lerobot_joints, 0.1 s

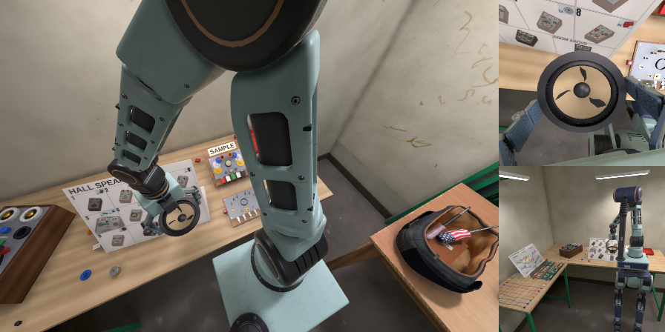R joints -8 13 38 132 -13 38 34, 277 232 1004, 0 0 -100, 36 -93 0, 133. Torso joints 419. Base. Head -24 52. Camera -11 106 1548, 56 -25 -79, -41 -91 0
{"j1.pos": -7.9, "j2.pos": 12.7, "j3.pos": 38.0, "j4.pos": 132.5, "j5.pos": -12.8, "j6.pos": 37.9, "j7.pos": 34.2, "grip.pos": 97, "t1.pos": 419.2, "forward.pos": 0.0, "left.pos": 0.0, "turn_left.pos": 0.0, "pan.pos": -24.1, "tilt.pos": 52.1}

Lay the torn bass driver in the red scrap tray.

{"j1.pos": -2.2, "j2.pos": 9.5, "j3.pos": 36.7, "j4.pos": 135.5, "j5.pos": -9.6, "j6.pos": 37.0, "j7.pos": 28.0, "grip.pos": 90, "t1.pos": 419.4, "forward.pos": 0.0, "left.pos": 0.1, "turn_left.pos": 0.0, "pan.pos": -24.0, "tilt.pos": 52.0}
